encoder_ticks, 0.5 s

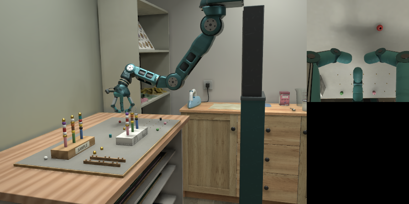R joints 2 29 81 34 -89 126, 572 43 86, 0 0 -100, -53 -85 0, 26, tips 0 -21 137, 19 11 136, -18 11 137. Torso joints 763. Base. Camera -104 1545 405, 31 -94 -16, -95 -31 -3
2073,2383,2972,2435,1041,3476,26,0,-21,137,19,11,136,-18,11,137,763,0,0,2048

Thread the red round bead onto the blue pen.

2139,2488,2661,2470,1174,3300,26,0,-21,137,19,11,136,-18,11,137,763,0,0,2048
